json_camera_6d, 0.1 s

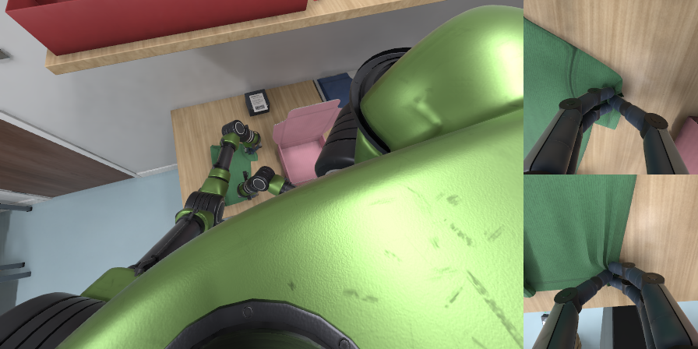R -63 102 864, -1 31 95, 97 -24 8, 0, tips 0 -6 144, 12 6 146, -12 4 146. L -48 -129 940, 0 31 95, 97 -24 8, 0, tips 0 7 145, 12 -4 147, -12 -4 146. Base. Camera 1670, 0 -31 -95
{"right": {"position": [-0.063, 0.102, 0.864], "rotation": [-0.252, -0.921, 0.299, 0.968, -0.237, 0.085], "gripper": 0.000, "thumb": [0.000, -0.006, 0.144], "index": [0.012, 0.006, 0.146], "middle": [-0.012, 0.004, 0.146]}, "left": {"position": [-0.048, -0.129, 0.940], "rotation": [-0.256, -0.920, 0.297, 0.967, -0.243, 0.080], "gripper": 0.000, "thumb": [0.000, 0.007, 0.145], "index": [0.012, -0.004, 0.147], "middle": [-0.012, -0.004, 0.146]}, "base": [0.000, 0.000, 0.000]}

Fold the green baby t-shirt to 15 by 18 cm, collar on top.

{"right": {"position": [-0.064, 0.102, 0.863], "rotation": [-0.252, -0.919, 0.303, 0.968, -0.241, 0.073], "gripper": 0.000, "thumb": [0.000, 0.017, 0.131], "index": [0.012, -0.014, 0.136], "middle": [-0.012, -0.013, 0.136]}, "left": {"position": [-0.050, -0.130, 0.934], "rotation": [-0.256, -0.919, 0.300, 0.967, -0.246, 0.073], "gripper": 0.000, "thumb": [0.000, -0.018, 0.130], "index": [0.012, 0.015, 0.136], "middle": [-0.012, 0.016, 0.136]}, "base": [0.000, 0.000, 0.000]}
